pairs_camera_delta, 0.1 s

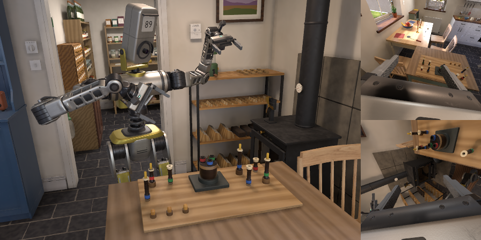R -86 -48 1138, 77 43 48, -48 88 0, 110. L 252 -360 1422, 35 63 -69, -94 25 -25, 110. Base. Camera 658, -4 -95 -31

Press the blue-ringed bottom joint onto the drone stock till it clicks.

R: position x=-17 y=+44 z=-13 rotation rx=-15.3 ry=-3.3 rz=+7.1 | L: position x=+0 y=+0 z=+0
